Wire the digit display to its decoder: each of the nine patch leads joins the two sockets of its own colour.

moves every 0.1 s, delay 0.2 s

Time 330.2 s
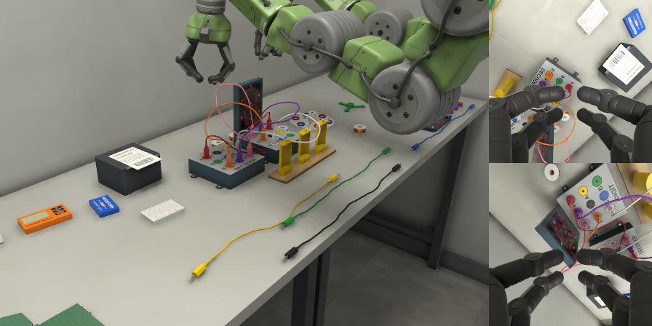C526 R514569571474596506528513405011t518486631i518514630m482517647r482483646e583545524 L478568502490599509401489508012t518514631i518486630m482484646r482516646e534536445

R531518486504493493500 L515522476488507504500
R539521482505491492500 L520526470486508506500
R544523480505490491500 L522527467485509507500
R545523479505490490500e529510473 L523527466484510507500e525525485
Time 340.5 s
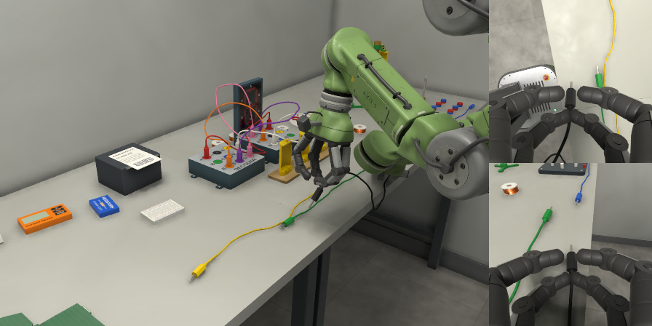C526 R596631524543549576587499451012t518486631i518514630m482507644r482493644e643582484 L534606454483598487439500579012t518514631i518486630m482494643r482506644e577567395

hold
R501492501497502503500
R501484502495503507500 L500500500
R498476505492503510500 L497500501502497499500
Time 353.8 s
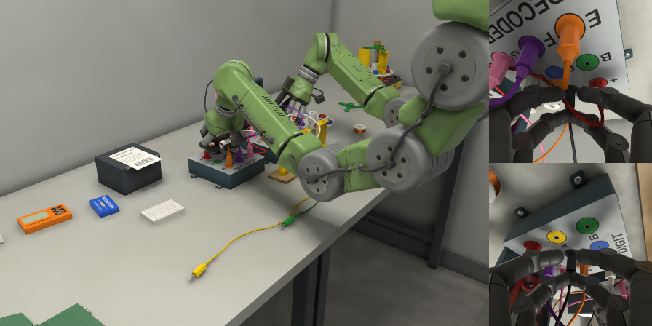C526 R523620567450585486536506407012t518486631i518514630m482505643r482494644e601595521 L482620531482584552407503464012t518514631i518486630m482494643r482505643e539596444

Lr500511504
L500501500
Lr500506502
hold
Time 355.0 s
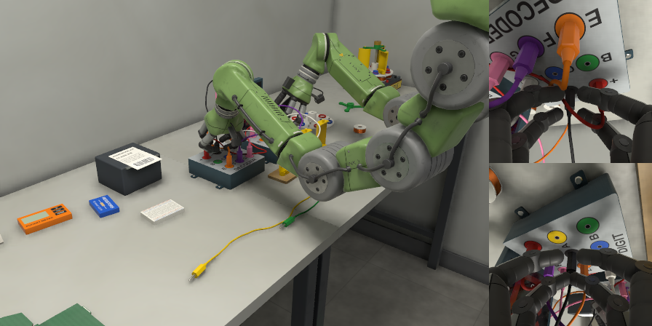C526 R523620568450585486536506407012t518486631i518514630m482505643r482494644e601595521 L482620532483584552407503464012t518514631i518486630m482484646r482516647e539595444

L500500499
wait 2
Rm500511504r500490503
hold
Rm500511503
Rm500513503
Rm500516503
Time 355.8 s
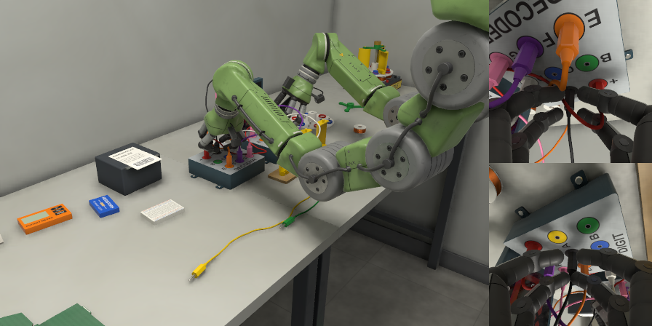C526 R523619568450585486536506407012t518486631i518514630m482511645r482487646e601595521 L482620532483584552407503464012t518514631i518486630m482484646r482516647e539595444

Rm500504501
R500499499m500497499
Rm500493499
Rm500495499
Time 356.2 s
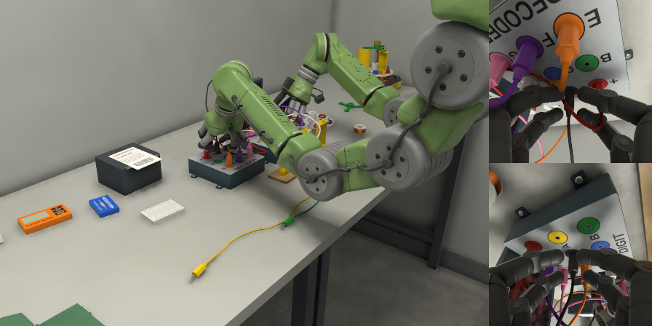C526 R523620568450585486536506407011t518486631i518514630m482523648r482484647e601595521 L482620532483584552407503464012t518514631i518486630m482484646r482516647e539595444

hold
hold
R502491499501500499500 L501492498
R504482500 L502482496499501500500
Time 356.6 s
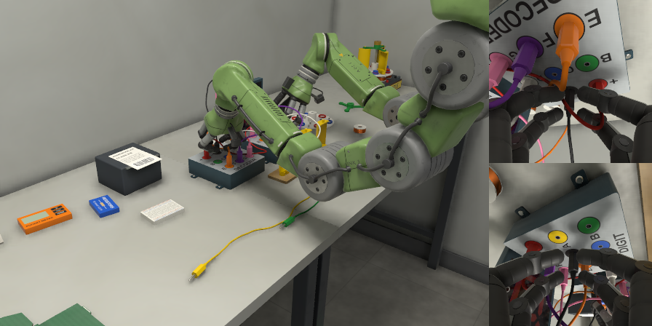C526 R523620568450585486536506407011t518486631i518514630m482517647r482484647e601595521 L482620532483584552407503464012t518514631i518486630m482484646r482516647e539595444

R505473500501499499500 L502473493498501500500
R506467501502499498500 L502468492498501500500
R506465501503499497500 L501466491497502500500
R504467499503498495500 L498467488496503500500
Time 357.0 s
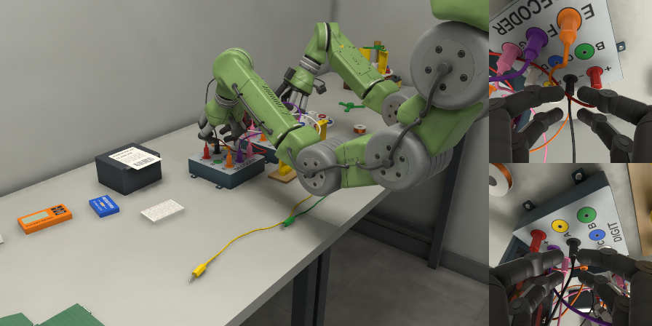C526 R525611568451586487537506407011t518486631i518514630m482517647r482484647e600592522 L482612530483585550406502465012t518514631i518486630m482484646r482516647e538593445

R501469498505497493500 L493470484495504500500
R499471497507497492500 L489472480493505501500
R496474495508496490500 L484474475491507501500
R493476493510495488500 L480476472490508500500
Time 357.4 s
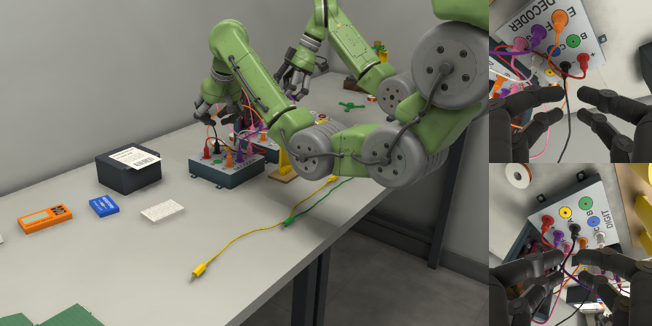C526 R526596568460591492540510409011t518486631i518514630m482517647r482484647e595580525 L479597523485588544405499470012t518514631i518486630m482484646r482516647e533584447

R492477492511495487500 L478478470489508500500
R493479492510496488500 L479479472489508501500
R497486495506497492500 L488486482493505501500
R500494498e499486495
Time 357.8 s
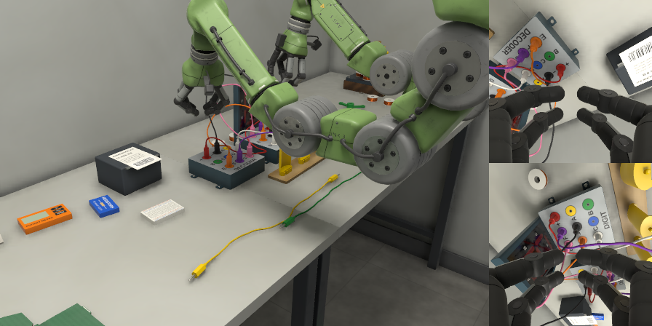C526 R523587566478597504549514414011t518486631i518514630m482517647r482484647e588566521 L470588511489594532402494483012t518514631i518486630m482484646r482516647e525571447

Re502494497
Re503495497
Re503494497
Re502495497
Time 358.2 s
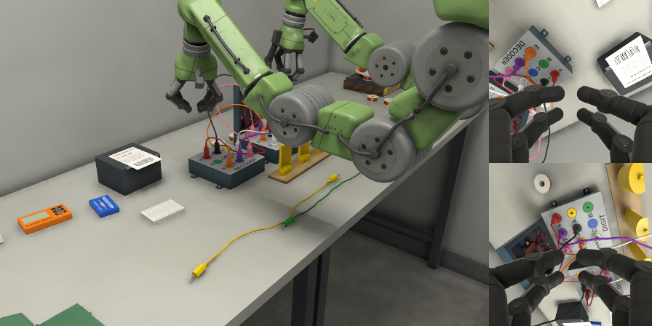C526 R523586566480598505550515415011t518486631i518514630m482517647r482484647e587564520 L469587509489595530402493484012t518514631i518486630m482484646r482516647e525569447

Re502495497
Re502495497
hold
R501497499 L501497499
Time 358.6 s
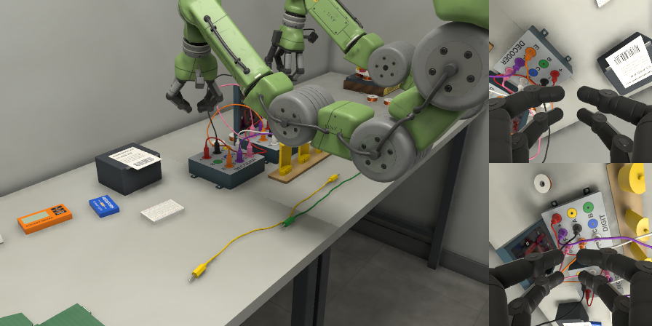C526 R523586566480598505550515415011t518486631i518514630m482517647r482484647e587564520 L469587509489595530402493484012t518514631i518486630m482484646r482516647e525569447

R501491499e499492501 L501491499e499492501
R501483499e499485501 L501483499e499484501
R501476499e498479501 L501476499e499478501
R502474499e498476501 L502474499e498476501
R502474499e498475501 L501474499e498475501
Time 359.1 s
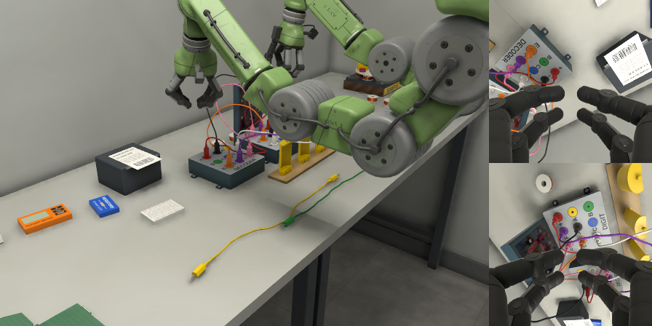C526 R523582566480598505550515415011t518486631i518514630m482517647r482484647e587560520 L469583509489595530402493484012t518514631i518486630m482484646r482516647e525565447

R501476499e498477501 L501476499e499477501
R501478499e498479501 L501478499e499478501
R501478499e498479501 L501478499e499478501
R501479499e499479501 L501479499e499479501
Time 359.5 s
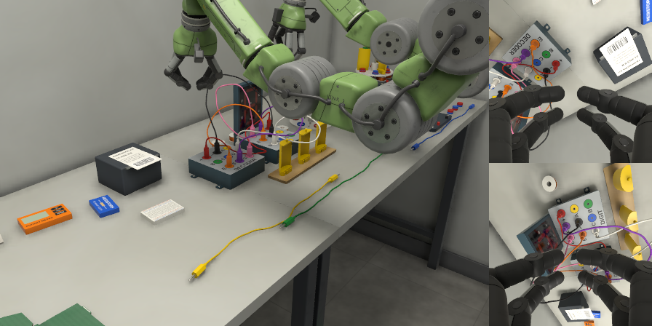C526 R523570566480598505550515415011t518486631i518514630m482517647r482484647e587547520 L469571509489595530402493484012t518514631i518486630m482484646r482516647e525553447

R501483499e499483501 L501482499e499482500
R501490499e499491501 L501490499e500488500
Le500495500
hold
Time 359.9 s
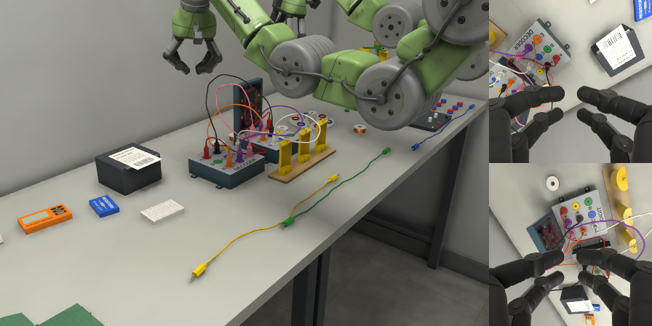C526 R523563566480598505550515415011t518486631i518514630m482517647r482484647e587541520 L469563509489595530402493484012t518514631i518486630m482484646r482516647e525546447

hold
hold
R502499498 L501499496
R506504493503499497500 L502503488497502500500
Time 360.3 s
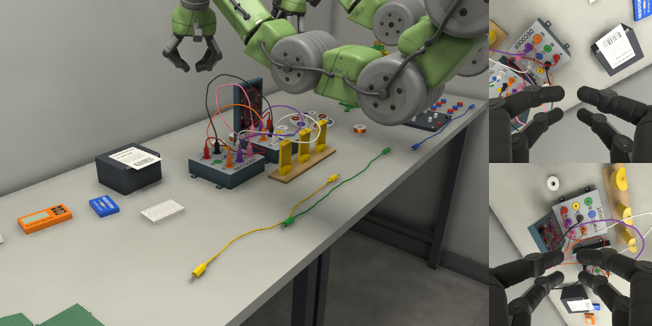C526 R523562566480598505550515415011t518486631i518514630m482517647r482484647e587540520 L469563510489595530402493484012t518514631i518486630m482484646r482516647e525545447

R510510487506497494500e505501485 L503508477495504501500e500500498
R513516479508496490500 L504512465492506501500
R516520475510496488500 L505516456490508501500
R518523473511495487500 L505518453489509501500
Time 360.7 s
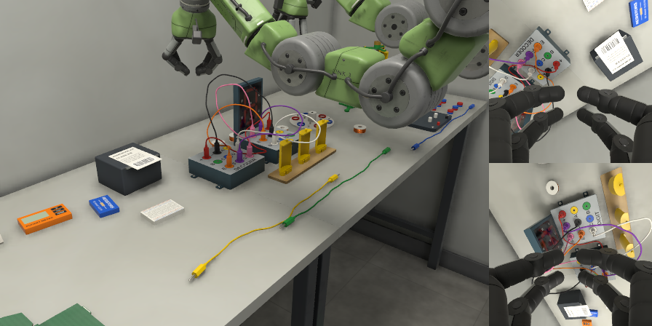C526 R525564564484598509553516416011t518486631i518514630m482517647r482484647e588541517 L469565505489596526401492487012t518514631i518486630m482484646r482516647e526546445

R518522474511495487500 L505517454488509501500
R518523475511495487500 L505518455488508500500
R517524475510495487500 L505519455488508501500
R517524474510495486500 L505519455487509501500
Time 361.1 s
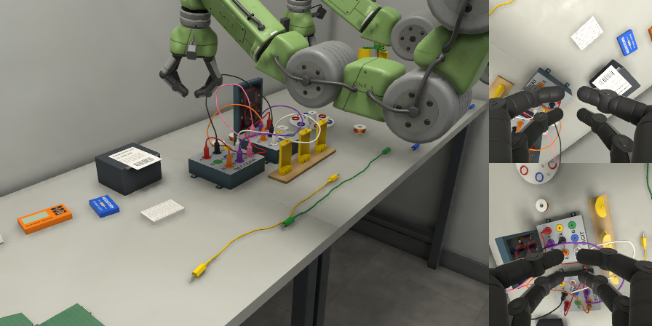C526 R534575552503597526563518424011t518486631i518514630m482517647r482484647e595547502 L471573483489599511401489503012t518514631i518486630m482484646r482516647e533548434

R517523474511495486500 L505518455487509501500
R517524474511495487500 L505518455488508501500
R518524473511496487500 L506518455488508501500
R518524473511496487500 L506518455488509501500
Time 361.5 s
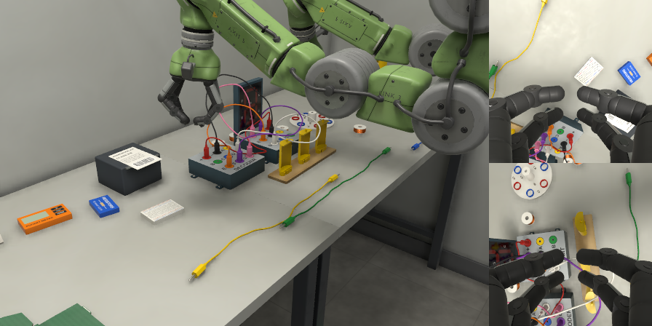C526 R540584543518590540571516431011t518486631i518514630m482517647r482484647e599551494 L472581465488599497402489516012t518514631i518486630m482484646r482516647e538549427

R517525474510495487500 L505518456488509501500e515515486
R517525474510495487500 L505519456488508501500e516518487
R517525475510495487500e503503493 L506519457488508501500e515521487
R516526476511495487500 L505517460488508501500e516519488
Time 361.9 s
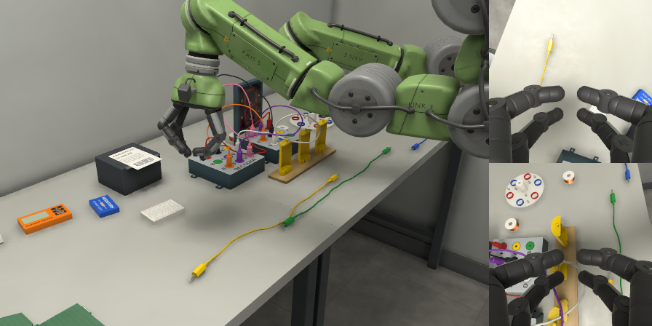C526 R547594531531577555578512439011t518486631i518514630m482517647r482484647e604555486 L474589445485597482405491530012t518514631i518486630m482484646r482516647e546554420

R515527478511495487500 L505515465488508501500
R511527482510496487500 L504511473488509501500
R508526487509496488500 L503508481488508501500
R504516493506497493500 L502504491492505501500
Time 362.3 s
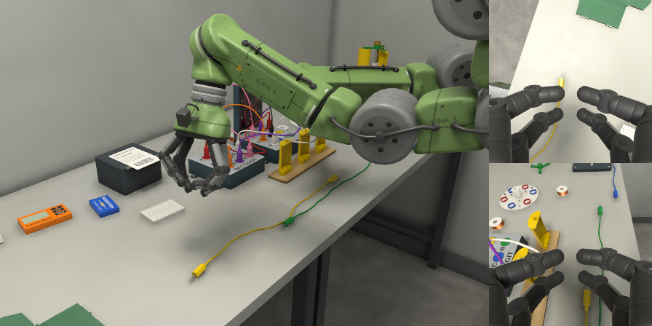C526 R555607520541557571585504448011t518486631i518514630m482517647r482484647e604559480 L476597426480592466410497544012t518514631i518486630m482484646r482516647e555563413

R502505498502499498500 L502501498
L502499500500500500500
R502500500
R501501499
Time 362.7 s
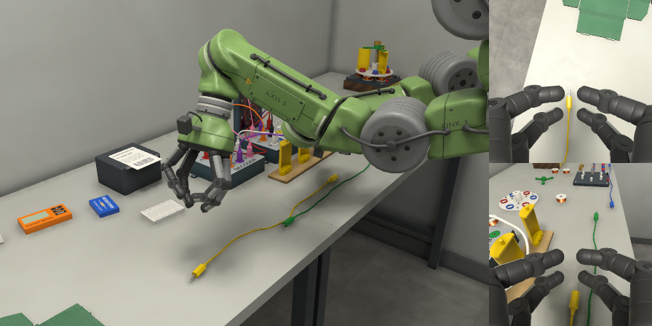C526 R556612518543548576587500451011t518486631i518514630m482517647r482484647e602560479 L476599422476588459413500550012t518514631i518486630m482484646r482516647e556564413

R500506497
R498512495
R497518492
R496522490499500500500
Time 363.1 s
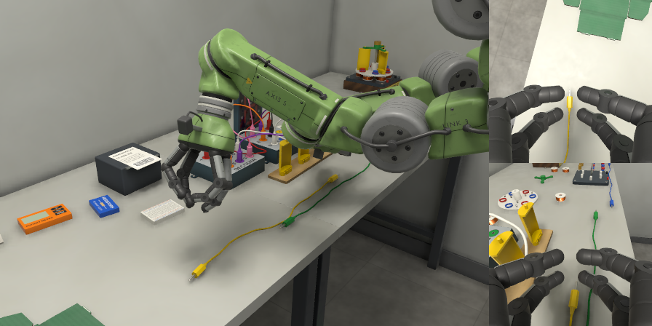C526 R556614517543548576587500450011t518486631i518514630m482517647r482484647e601562479 L476599422477588459413500550012t518514631i518486630m482484646r482516647e556564413

R496522490
R497520492 L501499500
R498518494
R499516495
